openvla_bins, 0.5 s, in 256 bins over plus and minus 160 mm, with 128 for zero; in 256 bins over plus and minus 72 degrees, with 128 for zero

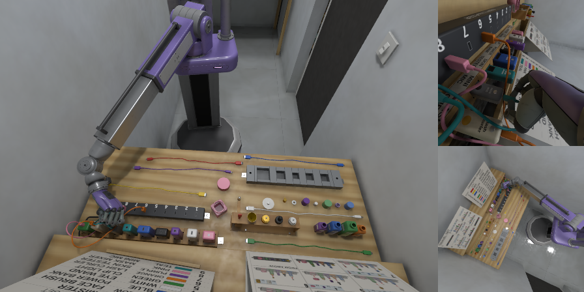R -386 290 747, -16 98 -7, 97 14 -22, 0, tips 16 38 103, 19 56 103, 7 32 70, -8 29 64, -17 31 56. Base. Camera 891, -2 -55 -83

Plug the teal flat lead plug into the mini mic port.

128 129 129 128 129 129 1 128 128 128 128 128 128 128 128 128 128 128 128 128 128 128 128 128 128
